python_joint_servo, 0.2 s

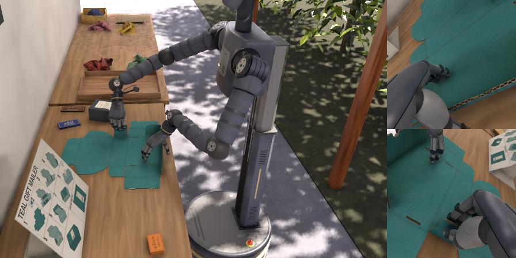R joints 58 26 -75 53 106 -62 -72, 575 -134 61, -10 1 -100, 9 100 0, 0, tips 15 40 124, 21 53 124, 4 53 125, -12 52 122, -28 51 109. L joints 26 26 -68 105 4 -82 69, 423 65 23, -11 4 -99, -99 -2 11, 96, tips 16 8 124, 22 -106 124, 4 -106 125, -13 -107 122, -28 -104 102. Torso joints 809. Base. Camera 565 1479 1062, -18 -83 -53, -98 19 5
right.servo_j([1.005, 0.459, -1.310, 0.925, 1.843, -1.079, -1.264])
right.gripper.move(0.000)
right.move_thumb(0.015, 0.040, 0.124)
right.move_index(0.021, 0.053, 0.124)
right.move_middle(0.004, 0.053, 0.125)
right.move_ring(-0.012, 0.052, 0.122)
right.move_little(-0.028, 0.051, 0.109)
left.servo_j([0.456, 0.447, -1.194, 1.827, 0.072, -1.428, 1.210])
left.gripper.move(0.096)
left.move_thumb(0.016, 0.008, 0.124)
left.move_index(0.022, -0.106, 0.124)
left.move_middle(0.004, -0.106, 0.125)
left.move_ring(-0.013, -0.107, 0.122)
left.move_little(-0.028, -0.104, 0.102)
torso.move(0.809)
base.move(0.000, 0.000, 0.000)

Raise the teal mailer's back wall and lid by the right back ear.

right.servo_j([0.960, 0.590, -1.336, 1.207, 1.706, -0.878, -1.168])
right.move_thumb(0.017, 0.058, 0.117)
right.move_index(0.020, 0.045, 0.121)
right.move_middle(0.005, 0.048, 0.123)
right.move_ring(-0.012, 0.049, 0.120)
right.move_little(-0.027, 0.050, 0.109)
left.servo_j([0.457, 0.441, -1.187, 1.784, 0.135, -1.424, 1.188])
left.move_thumb(0.016, 0.007, 0.124)
left.move_index(0.021, -0.106, 0.124)
left.move_middle(0.004, -0.101, 0.128)
torso.move(0.808)
